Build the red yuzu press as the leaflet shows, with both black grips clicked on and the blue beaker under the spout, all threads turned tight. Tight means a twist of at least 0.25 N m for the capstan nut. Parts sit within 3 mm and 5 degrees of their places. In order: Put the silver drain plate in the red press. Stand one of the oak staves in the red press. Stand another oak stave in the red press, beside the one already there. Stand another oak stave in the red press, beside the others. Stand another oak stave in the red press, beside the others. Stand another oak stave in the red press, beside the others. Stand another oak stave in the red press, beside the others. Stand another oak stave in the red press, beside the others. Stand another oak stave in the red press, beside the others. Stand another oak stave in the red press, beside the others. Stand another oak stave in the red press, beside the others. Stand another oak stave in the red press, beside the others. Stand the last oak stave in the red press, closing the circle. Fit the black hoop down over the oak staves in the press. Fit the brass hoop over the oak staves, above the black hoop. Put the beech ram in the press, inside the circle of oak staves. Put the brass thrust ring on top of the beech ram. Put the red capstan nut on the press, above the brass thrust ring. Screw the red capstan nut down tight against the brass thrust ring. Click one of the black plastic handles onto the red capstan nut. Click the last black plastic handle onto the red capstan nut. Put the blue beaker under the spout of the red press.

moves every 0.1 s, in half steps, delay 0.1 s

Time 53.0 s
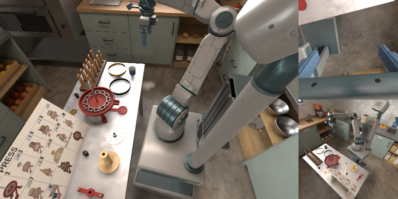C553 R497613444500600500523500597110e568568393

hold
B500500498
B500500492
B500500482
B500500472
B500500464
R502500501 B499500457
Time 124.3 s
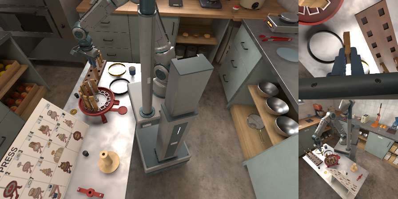C553 R416656433500600500411500546008e490552433

R552486398498524499500
R543486396498522499500
R536484392500522500500
R527486391500522500500
R518486389498522499500
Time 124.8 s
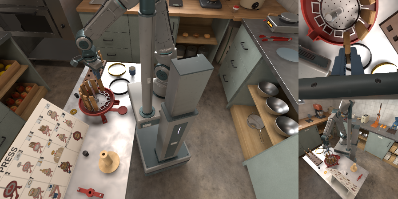C553 R429652405500600500423500564008e501546419

R511488388498522499500
R507494395498520499500
R504516428500514500500
R501532467
R500526490
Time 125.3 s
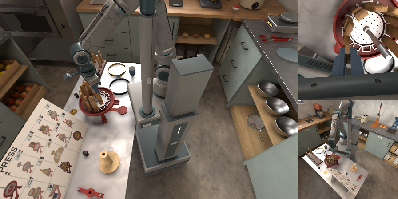C553 R431652381500600501435500576008e499546414

hold
hold
hold
hold
hold
R500518503
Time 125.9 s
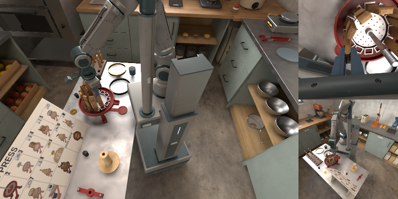C553 R432654380500600500435500576008e496547414

R499534502499500502500
R499538502
R500528500
R500516500
hold
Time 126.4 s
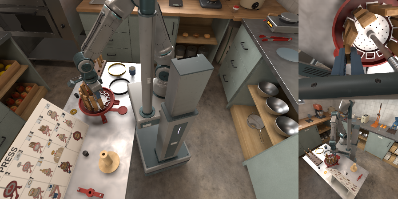C553 R431661380500600500435500576008e492548415

hold
R500502500500500500520
hold
hold
hold
hold
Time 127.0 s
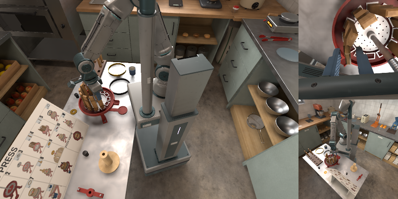C553 R431662380500600500435500576028e491549415

hold
R502470501
R501442506500504500500
R500444528500518500500
R498466557500534500500
R495490586498548499500
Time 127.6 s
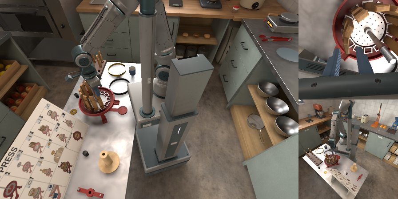C553 R431653383500600500439500579028e498546414

R494508600498556499500
R490516605500560500500
R484518605500562500500
R481518606500562500500
R477518605501562498500
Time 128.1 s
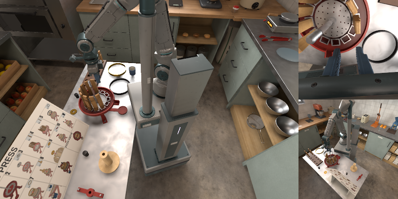C553 R428655408500600499486501599028e500546419

R474518602503562500500
R472518601503562500500
R469518601500562500500
R467518602500562500500e459522531
R467518602500560500500
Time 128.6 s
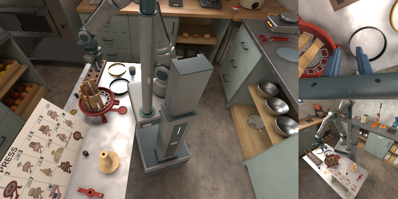C553 R421660436500600499543501590028e492550428

R466516599502560501500
R467518602502562501500
R467518602502562501500
R468518600500562500500
R468518600500562500500
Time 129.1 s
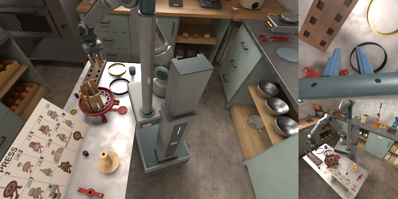C553 R412664460500600499582501557028e480557437

R467518602502562501500
R468522597502558501500
R473542581500550500500
R481562562500538500500
R489564532502520501500
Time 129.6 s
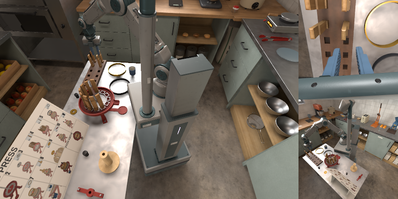C553 R403671488500600499600500501028e468570448

R497550510
R500528497
hold
hold
hold
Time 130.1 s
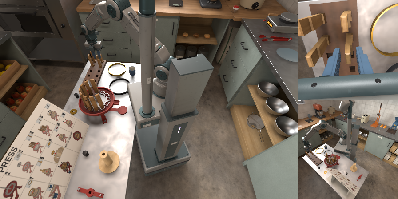C553 R401682492500600499600500492028e464577452

hold
R500500500500500500472
hold
hold
hold
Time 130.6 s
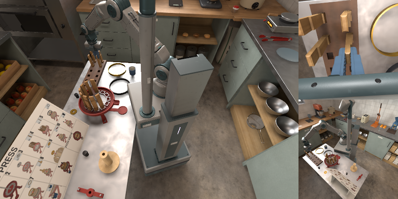C553 R401682492499600499600500492008e464577451

R500496500
R501476498
R503454493
R510454465500502500500
R517464434498506499500
R526468413498508499500
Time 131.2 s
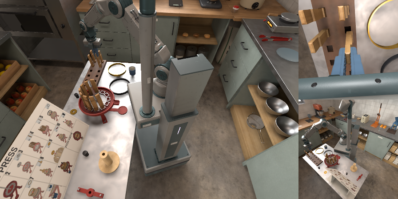C553 R403674487499600499600501491008e467572448

R528468405500508500500
R531470401500508500500
R529470400498508499500
R529470400498510499500
R529470400500510500500
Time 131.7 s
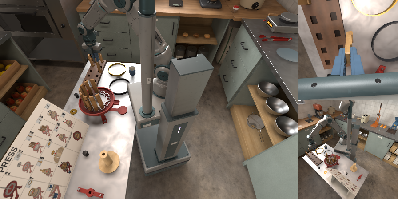C553 R410666462500600499599500483008e476559433

R529470400500508500500
R529470400498508499500
R529470400498508499500
R529470400500508497500
R529470400501508498500
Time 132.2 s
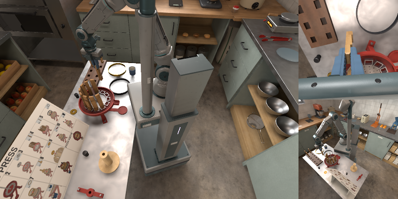C553 R419658435500600499597500475008e488550420

R528470402500508500500
R529470400497508500500
R529472400498508499500
R532476400500506500500
R536484401500504500500
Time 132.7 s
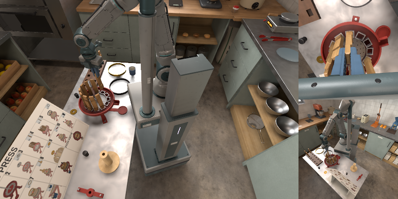C553 R427651408500600500595500468008e501546412

R541494405
R540506412
R527524442
R513534474
R502526494
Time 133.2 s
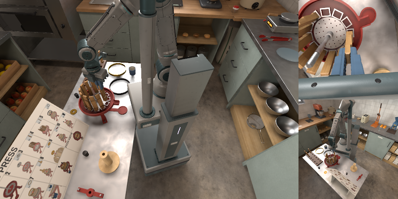C553 R436652387500600500594500467008e507544408

hold
hold
hold
hold
hold
R500516500
